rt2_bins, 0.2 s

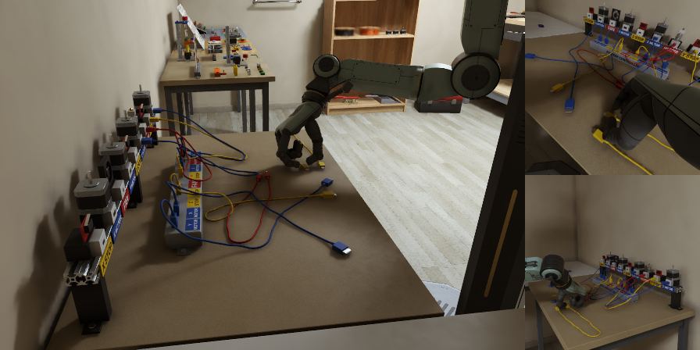R 312 274 5, -37 16 -92, 40 91 -1, 8, tips 22 37 129, 23 76 131, 8 53 89, -13 48 80. Base. Camera -262 1023 434, 62 -65 -43, -73 -69 -1

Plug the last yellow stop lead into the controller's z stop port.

0 130 133 127 128 128 128 237 128 128 128 128 128 128 128 128 128 128 128 128 128 128 128
